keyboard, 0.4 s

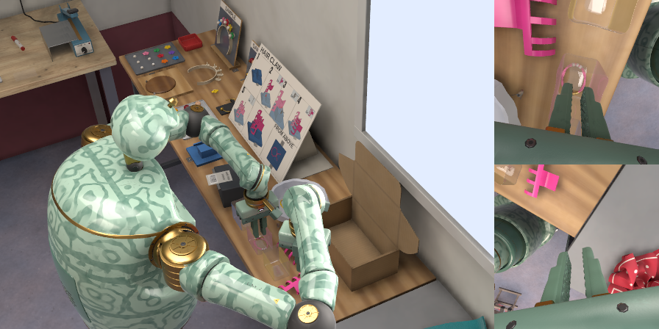R 43 1255 1116, -1 100 0, 93 1 -36, 16. L -73 1419 1403, -1 100 1, -91 0 -41, 12. Base. Camera 1479, -5 64 77, 100 8 0

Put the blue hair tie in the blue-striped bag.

L> d20 r45 w26 q22 z4
